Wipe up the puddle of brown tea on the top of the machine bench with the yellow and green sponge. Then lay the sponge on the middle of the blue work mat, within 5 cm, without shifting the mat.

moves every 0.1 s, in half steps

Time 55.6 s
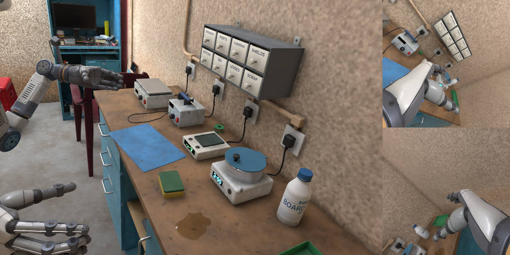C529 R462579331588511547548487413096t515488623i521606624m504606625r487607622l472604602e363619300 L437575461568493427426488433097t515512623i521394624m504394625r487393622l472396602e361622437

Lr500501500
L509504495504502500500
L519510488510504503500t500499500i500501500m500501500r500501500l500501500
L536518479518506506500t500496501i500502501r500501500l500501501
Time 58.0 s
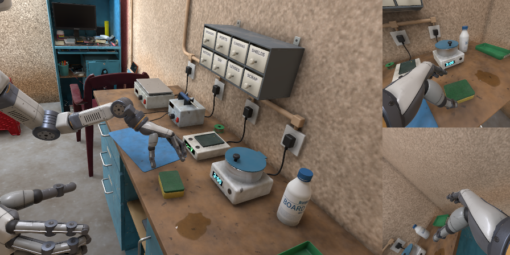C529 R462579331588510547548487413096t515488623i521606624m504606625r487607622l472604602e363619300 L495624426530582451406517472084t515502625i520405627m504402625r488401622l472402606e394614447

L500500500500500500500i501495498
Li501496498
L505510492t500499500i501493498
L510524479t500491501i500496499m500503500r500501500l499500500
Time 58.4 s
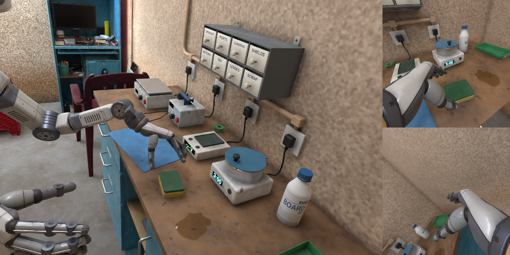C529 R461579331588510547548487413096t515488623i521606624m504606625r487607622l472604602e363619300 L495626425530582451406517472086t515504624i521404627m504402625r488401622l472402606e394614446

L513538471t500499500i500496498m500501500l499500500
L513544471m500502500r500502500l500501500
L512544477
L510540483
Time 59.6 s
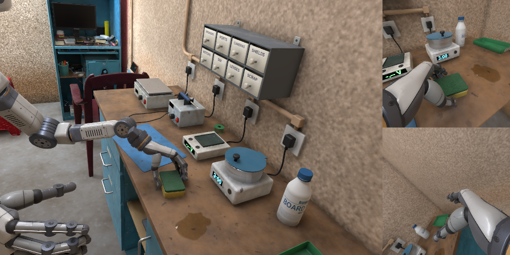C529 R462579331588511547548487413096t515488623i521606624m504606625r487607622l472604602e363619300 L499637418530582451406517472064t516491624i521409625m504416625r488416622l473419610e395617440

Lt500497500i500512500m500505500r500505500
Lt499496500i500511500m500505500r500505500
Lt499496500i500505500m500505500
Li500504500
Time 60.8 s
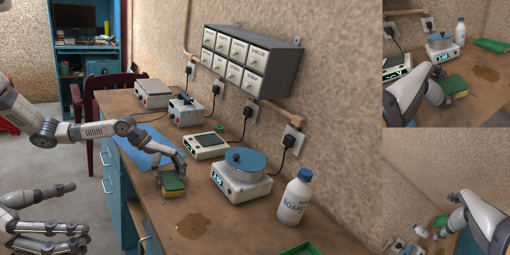C529 R462579331588511547548487413096t515488623i521606624m504606625r487607622l472604602e363619300 L499635418530582451406517472048t516485624i521423625m504422625r487425622l473424610e395617440

L500450500i500504500m500504500r500504500l500502500
L500448500r500504499l500503500
L500462500t499494500r500504499
L500482500t499496500i500501500
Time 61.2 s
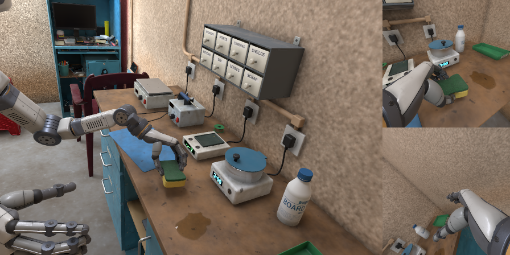C529 R462579331588510547548487413096t515488623i521606624m504606625r487607622l472604602e363619300 L499626418530582451406517471046t516485624i521425625m504424625r487427622l472427610e398615442

Lr500504500
Lt499496500
Lt499497500
L511502491
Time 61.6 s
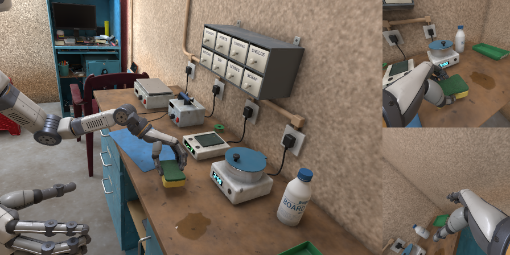C529 R462579331588511547548487413096t515488623i521606624m504606625r487607622l472604602e363619300 L499626418530582451406517472048t516487625i521425625m504424625r487428622l472427610e398615442

L524504474500496500500
L545508452500490500500t499496500i501500500m500501500
L560510433500484500500
L569512424500482500500
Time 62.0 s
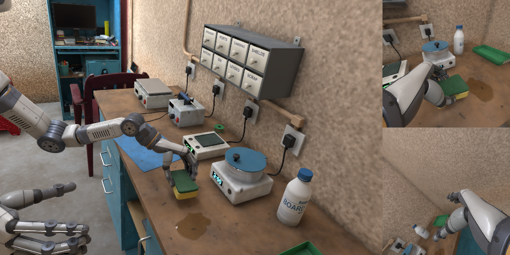C529 R462579331588511547548487413096t515488623i521606624m504606625r487607622l472604602e363619300 L510628406534582453408517464050t516488625i521424625m504424625r487428622l472427610e406615433

L574514420500482500500i500501500
L565518430500486500500
L549522444500490500500
L536530459
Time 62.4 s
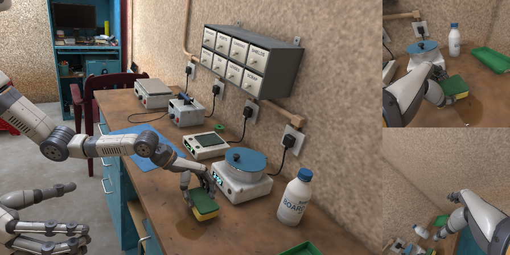C529 R462579331588511547548487413096t515488623i521606624m504606625r487607622l472604602e363619300 L523632393537582456412517456050t516489625i521424625m504424625r487428622l472427610e416610417

L531540467500498498500
L523536468
L515522463e516484483
L498512460e503496488
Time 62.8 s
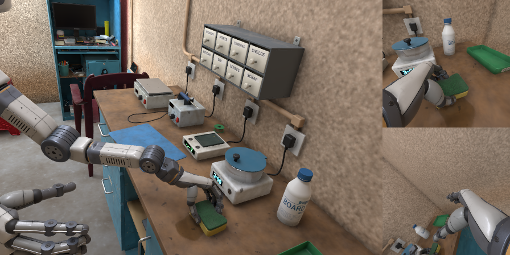C529 R461579331588510547548487413096t515488623i521606624m504606625r487607622l472604602e363619300 L527637385538582457412518456050t516489625i521424625m504424625r487428622l472427610e421606412

L476508460e486514497
L458508460e471528505
L447508467e467532513
L442508479e460534514
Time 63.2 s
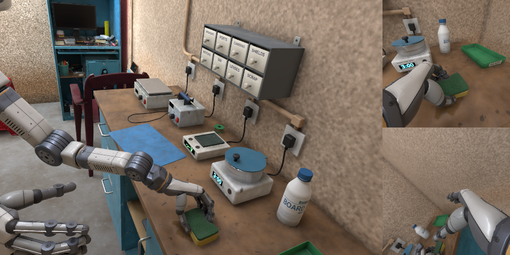C529 R462579331588510547548487413096t515488623i521606624m504606625r487607622l472604602e363619300 L519637378539581457412518456050t516488625i521423625m504424625r487428622l473427610e416611412

L441506488e457534514
L453506508
L471506529
L500506544
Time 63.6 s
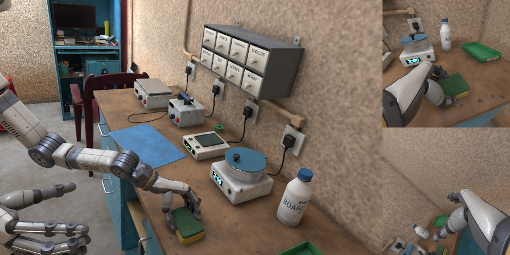C529 R461579330588510547548487413096t515488623i521606624m504606625r487607622l472604602e362619300 L511637380539581456412518456050t517488625i521423625m504424625r487428622l473427610e408616416

L526506547t499494499
L544504542
L553504535
L556504519t498493500i500502500m500502500
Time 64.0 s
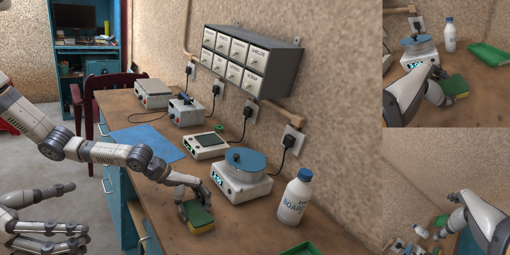C529 R461579331588510547548487413096t515488623i521606624m504606625r487607622l472604602e362619300 L520638388538582456412517456050t517488624i521424625m504424625r487429622l473427610e414612419

L558502507
L537502487
L509502467
L480504458t499494500
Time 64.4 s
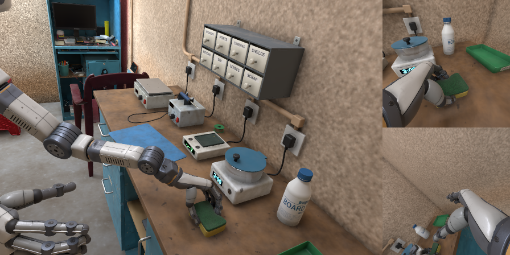C529 R461579331588510547548487413096t515488623i521606624m504606625r487607622l472604602e362619300 L526637384538582457412518456049t516487625i521424625m504425626r487428622l473427610e421606415

L460504458t499495500m500501500
L448506471i500501500
L443506485500500502500
L452498502t499496500
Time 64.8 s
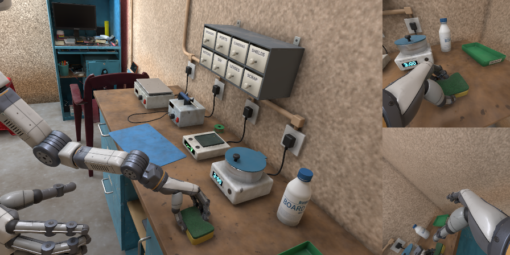C529 R462579331588510547548487413096t515488623i521606624m504606625r487607622l472604602e362619300 L516637379538582457412518456049t516487625i521423625m504424626r487428622l473427610e413613414

L468486517
L479472532
L480458542500498500500t499495499
L472458560500494500500e484506547
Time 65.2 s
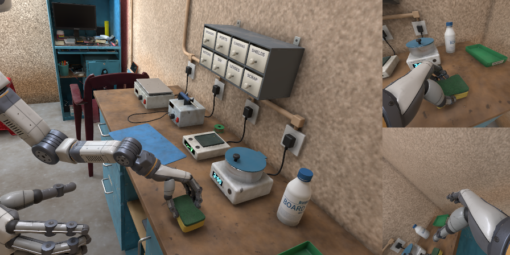C529 R462579331588510547548487413096t515488623i521606624m504606625r487607622l472604602e362619300 L511631387539582457413518454050t516489625i521423625m504424626r487428622l473427610e409615419

L464470583500488500500
L457480596500484500500
L457482598500484500500
L464486583500488500500
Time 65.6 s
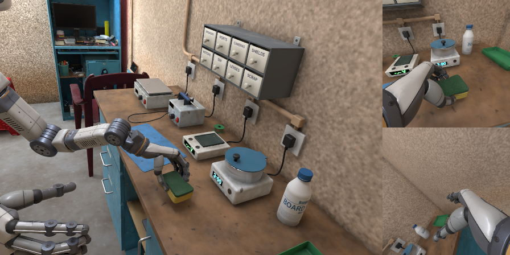C529 R462579330588510547548487413096t515488623i521606624m504606625r487607622l472604602e363619299 L502626407543582462418518445050t516489624i521423625m504424626r487428622l473427610e401618431

L472490566500490500500
L482494539500494500500t499495500
hold
hold
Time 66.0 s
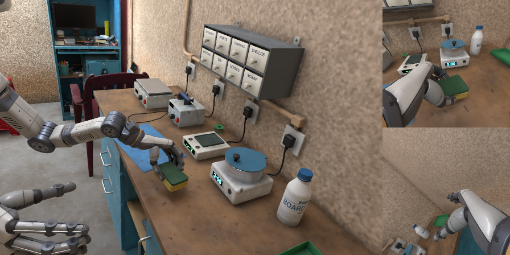C529 R462579331588510547548487413096t515488623i521606624m504606625r487607622l472604602e363619300 L499625414545582463421518442051t516489625i521423625m504424626r487428622l473427610e397618436

hold
L500500500
L497500506500498502500
L490500523500496500500t499494500
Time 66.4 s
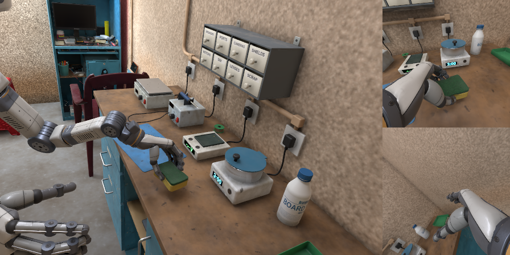C529 R462579331588511547548487413096t515488623i521606624m504606625r487607622l472604602e363619300 L498625415545582464421517441051t516489625i521423625m504424626r487428622l473427610e397618436

L480500544500492500500t499493500i500502500
L469500569500488500500
L462502589500484500500
L457502596500484500500e448494541
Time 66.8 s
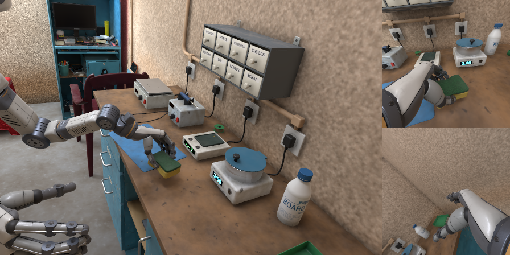C529 R462579331588510547548487413096t515488623i521606624m504606625r487607622l472604602e363619300 L491626432548582468427517434049t516488625i521424626m504424626r487428622l473427610e389619441

L457500600500484500500t499495500i500501500e448492541
L457500600500484500500e451492534
L457502600502482500500e451492528
L457500600502482500500t499495499
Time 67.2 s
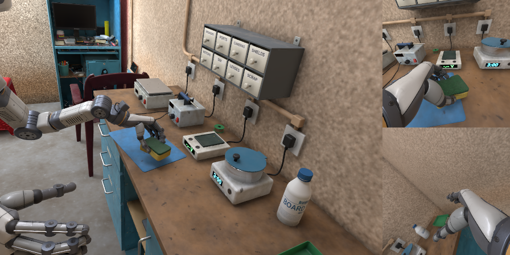C529 R462579331588511547548487413096t515488623i521606624m504606625r487607622l472604602e363619299 L481626454552582475436517425050t516489625i521424626m504424626r487428622l473427610e378617449

L457502598500482500500
L459506593500482500500
L464514585500484500500
L472528568
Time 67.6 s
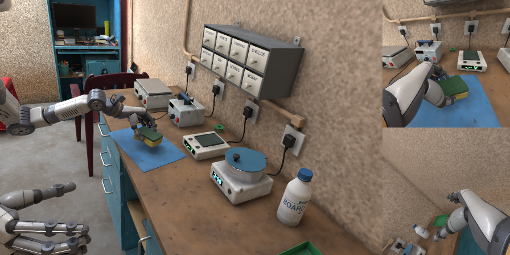C529 R462579331588510547548487413096t515488623i521606624m504606625r487607622l472604602e363619299 L472628474554582481446517418050t516489624i521424626m504424626r487428622l473427610e369615452

L482540543
L492540519
L497534508
hold
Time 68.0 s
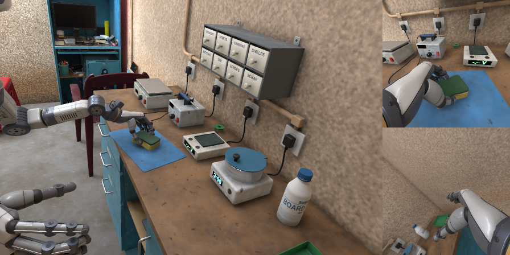C529 R462579331588511547548487413096t515488623i521606624m504606625r487607622l472604602e363619300 L471636478554582481446517418050t516489624i521424626m504424626r487428622l473427610e366615451

L500504500500498500500
hold
hold
Lt499495500i500501500m500501500r501502499
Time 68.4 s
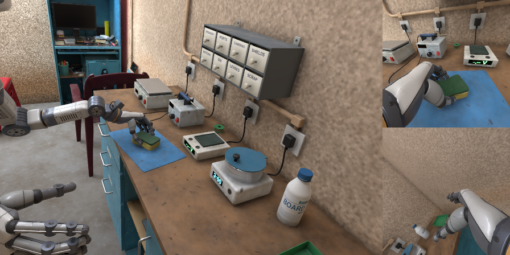C529 R462579331588511547548487413096t515488623i521606624m504606625r487607622l472604602e363619300 L471636478554582482446517417050t516489624i521424626m504424626r487428622l473427610e366616451

Lt499499500i500496500m500496500r500496500l500495501
Lt499506500i500489500m500489500r500486500l500486500
Lt499509500i500485500m501485500r500484500l500483499
Lt499508500i500488500m501487500r501483499l500484497
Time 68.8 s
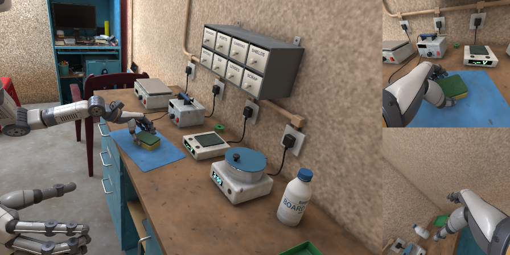C529 R462579331588511547548487413096t515488623i521606624m504606625r487607622l472604602e363619300 L471636478554582481446517417069t515496625i521411626m504412626r487414622l472412609e366616451

Lr500490499
Lt500502500m500498500r500495499
hold
L498498500t500502500i500497500m500498500r500498500l500498499
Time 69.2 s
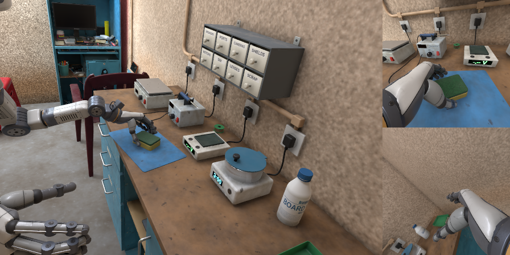C529 R462579331588511547548487413096t515488623i521606624m504606625r487607622l472604602e363619300 L471636478554582481446517417077t515499625i521407626m504408626r487406621l472406607e366616451

L494484501l500498499
L488466503t500507500i500493500m500493500r500494500l500495497
L478448502e482482520
L466438501t501507499i500495499m500493499r500493500l499493497
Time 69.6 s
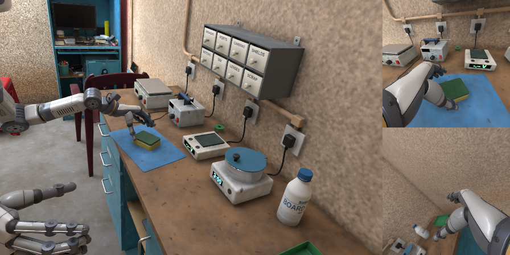C529 R462579331588510547548487413096t515488623i521606624m504606625r487607622l472604602e363619300 L467628478555582482446517417091t515506625i521400626m504401626r487401621l473404607e364614453

L452432496i500497499l499494497
L441432488500502500500t500505499i500495499m500494500r500494500l499493497
L437436486m500496500
L441442486t500503499i500497499m500496500r500497500l499496498
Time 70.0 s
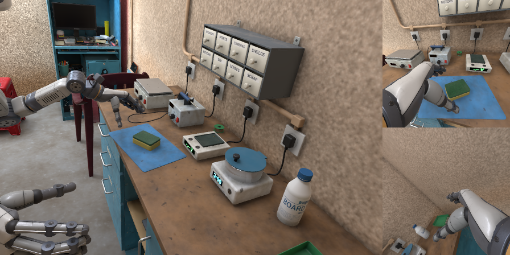C529 R462579331588510547548487413096t515488623i521606624m504606625r487607622l472604602e362619300 L454613476555582482446518418097t515511623i522395624m504395625r487394621l472397603e356610455

L455456490
L470472493
L484486497
hold
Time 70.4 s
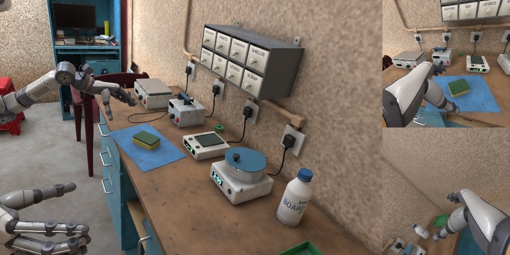C529 R462579331588511547548487413096t515488623i521606624m504606625r487607622l472604602e362619300 L448608475555582482446518417097t515512623i522394624m504394625r487393621l472396602e351609455

hold
hold
hold
hold
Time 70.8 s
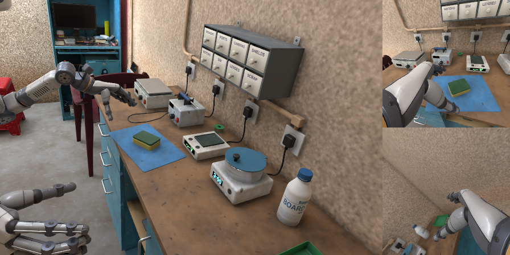C529 R462579331588511547548487413096t515488623i521606624m504606625r487607622l472604602e362619300 L448608475555582482446517418097t515512623i522394624m504394625r487393621l472396602e351609455

hold
hold
hold
hold
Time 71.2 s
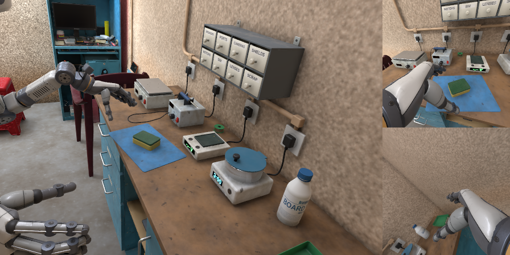C529 R462579331588511547548487413096t515488623i521606624m504606625r487607622l472604602e362619300 L448608475555582482446517418097t515512623i522394624m504394625r487393621l472396602e351609455

hold
hold
hold
hold
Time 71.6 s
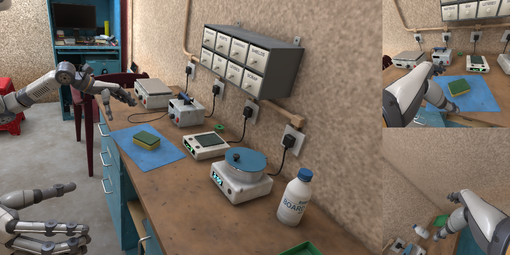C529 R462579331588511547548487413096t515488623i521606624m504606625r487607622l472604602e362619300 L448608475555582482446517418097t515512623i522394624m504394625r487393621l472396602e351609455

hold
hold
hold
hold
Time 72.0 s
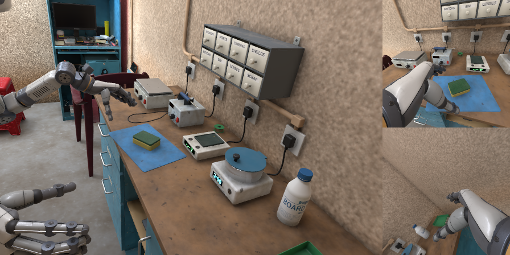C529 R462579331588511547548487413096t515488623i521606624m504606625r487607622l472604602e362619300 L448608475555582482446517418097t515512623i522394624m504394625r487393621l472396602e351609455

hold
hold
hold
hold
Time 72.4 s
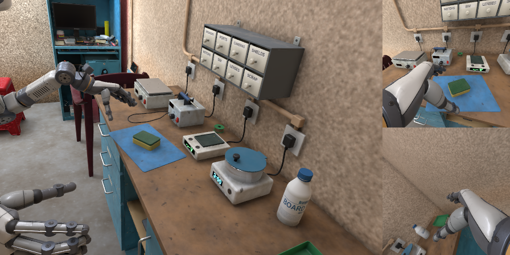C529 R462579331588511547548487413096t515488623i521606624m504606625r487607622l472604602e362619300 L448608475555582482446517418097t515512623i522394624m504394625r487393621l472396602e351609455

hold
hold
hold
hold
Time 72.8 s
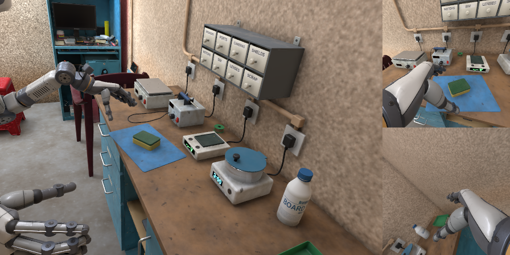C529 R462579331588511547548487413096t515488623i521606624m504606625r487607622l472604602e362619300 L448608475555582482446517418097t515512623i522394624m504394625r487393621l472396602e351609455

hold
hold
hold
hold
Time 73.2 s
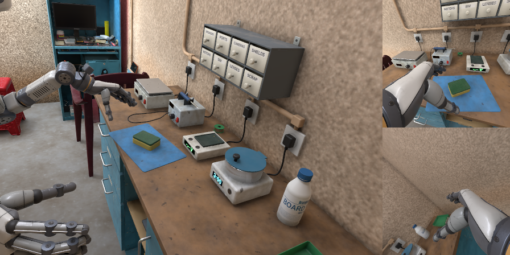C529 R462579331588511547548487413096t515488623i521606624m504606625r487607622l472604602e362619300 L448608475555582482446517418097t515512623i522394624m504394625r487393621l472396602e351609455

hold
hold
hold
hold
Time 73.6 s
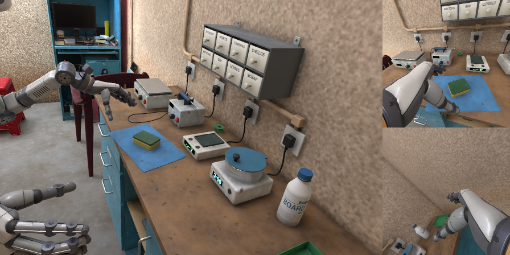C529 R462579331588511547548487413096t515488623i521606624m504606625r487607622l472604602e362619300 L448608475555582482446517418097t515512623i522394624m504394625r487393621l472396602e351609455

hold
hold
hold
hold
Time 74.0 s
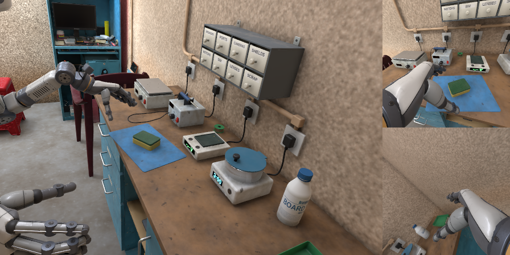C529 R462579331588511547548487413096t515488623i521606624m504606625r487607622l472604602e362619300 L448608475555582482446517418097t515512623i522394624m504394625r487393621l472396602e351609455

hold
hold
hold
hold
